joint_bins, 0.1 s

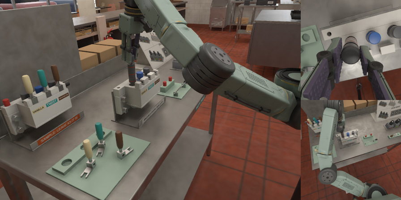R joints -60 116 63 74 74 110 163, 749 148 258, 20 -2 -98, -13 -99 -1, 26. Torso joints 618. Base. Camera 236 731 481, 53 -71 -47, -81 -58 -3

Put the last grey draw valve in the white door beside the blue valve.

127 127 128 130 128 127 127 29 128 128 128 128
